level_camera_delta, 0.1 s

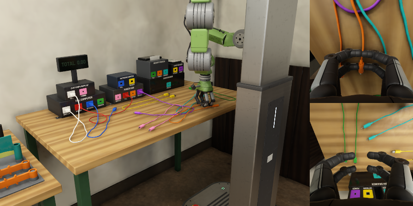R 262 332 1664, 0 100 0, -76 0 -65, 24, tips 18 -20 130, 18 20 130, -18 20 130, -18 -20 130. L 261 482 1405, 0 100 0, -48 0 88, 0, tips 17 5 127, 18 -4 127, -18 -10 128, -18 11 128. Base. Camera 477, -1 31 95, 100 2 0

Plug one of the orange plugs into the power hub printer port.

R500500500500500500501t500500500i500501500m500500500r500499500 L500494500500500500500t502476480i500534466m500535468r500465467 B500500500
